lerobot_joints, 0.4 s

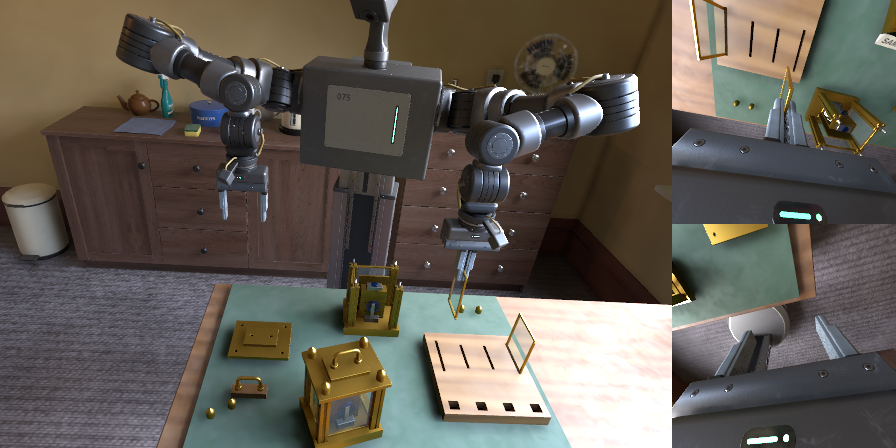R joints 117 37 -113 135 -70 11 -6, 400 -238 238, 0 0 -100, 20 -98 0, 80. L joints 115 38 -118 119 -70 11 0, 470 272 222, 1 0 -100, 21 -98 0, 3. Torso joints 750. Base. Camera 1280 122 765, -86 -13 -50, -19 98 7
{"right_j1.pos": 117.5, "right_j2.pos": 36.5, "right_j3.pos": -113.2, "right_j4.pos": 134.8, "right_j5.pos": -70.3, "right_j6.pos": 11.2, "right_j7.pos": -5.7, "right_grip.pos": 73, "left_j1.pos": 115.1, "left_j2.pos": 38.0, "left_j3.pos": -117.9, "left_j4.pos": 118.6, "left_j5.pos": -70.4, "left_j6.pos": 11.0, "left_j7.pos": -0.3, "left_grip.pos": 3, "t1.pos": 750.4, "forward.pos": 0.0, "left.pos": 0.0, "turn_left.pos": 0.0}

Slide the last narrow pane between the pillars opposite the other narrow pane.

{"right_j1.pos": 117.4, "right_j2.pos": 36.6, "right_j3.pos": -113.2, "right_j4.pos": 134.8, "right_j5.pos": -70.3, "right_j6.pos": 11.1, "right_j7.pos": -5.7, "right_grip.pos": 73, "left_j1.pos": 119.9, "left_j2.pos": 27.7, "left_j3.pos": -110.6, "left_j4.pos": 124.2, "left_j5.pos": -70.3, "left_j6.pos": 18.2, "left_j7.pos": 16.9, "left_grip.pos": 0, "t1.pos": 751.2, "forward.pos": -0.1, "left.pos": 0.0, "turn_left.pos": 0.0}
